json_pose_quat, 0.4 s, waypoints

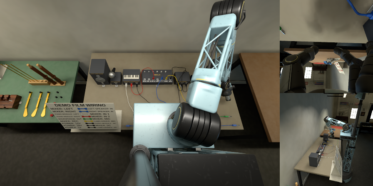R 384 -543 102, 2 -65 -76, 100 1 2, 45, tips 0 -35 176, 30 115 165, 0 33 178, -30 123 159. Base. Head 0 69. Camera -5 203 1105, 36 0 -93, 0 -100 0
{"arm": {"position": [0.384, -0.543, 0.102], "rotation": [0.252, 0.664, 0.663, -0.236], "gripper": 0.045, "thumb": [0.000, -0.035, 0.176], "index": [0.030, 0.115, 0.165], "middle": [0.000, 0.033, 0.178], "ring": [-0.030, 0.123, 0.159]}, "base": [0.000, 0.000, 0.000], "head": [0.000, 1.200]}

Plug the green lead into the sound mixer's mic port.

{"arm": {"position": [0.390, -0.542, 0.102], "rotation": [0.254, 0.661, 0.666, -0.234], "thumb": [0.000, -0.036, 0.176], "index": [0.030, 0.135, 0.146], "ring": [-0.030, 0.125, 0.157]}, "base": [-0.055, 0.000, -0.001], "head": [0.000, 1.198]}
